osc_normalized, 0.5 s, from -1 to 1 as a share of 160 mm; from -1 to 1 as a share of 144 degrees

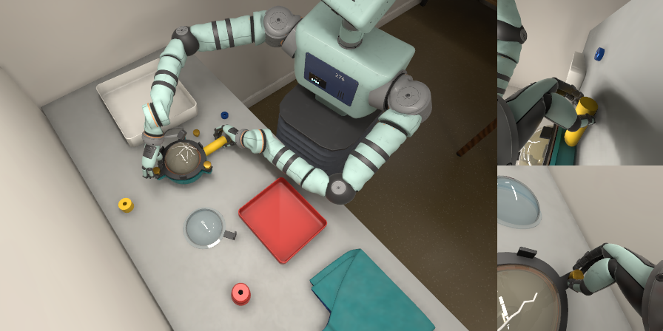R 655 -254 86, -1 0 -100, 96 28 -1, 18, tips 14 24 104, 19 53 105, 3 55 105. L 405 -215 21, 36 -38 -85, 17 92 -34, 25, tips 15 -19 104, 20 -56 105, 6 -57 105. Base. Camera 810 274 979, -36 -32 -88, -67 74 1

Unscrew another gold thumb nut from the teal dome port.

[0.001, -0.003, 0.003, 0.002, -0.005, 0.338, 0.92, 0.000, 0.000, 0.000, 0.000, 0.000, 0.000, 0.002, 0.009, 0.004, 0.000, 0.000, 0.000, 0.000, 0.000, 0.000, 0.74, 0.000, 0.000, 0.000, 0.000, 0.000, 0.000, 0.000, 0.000, 0.000, 0.000, 0.000, 0.000]
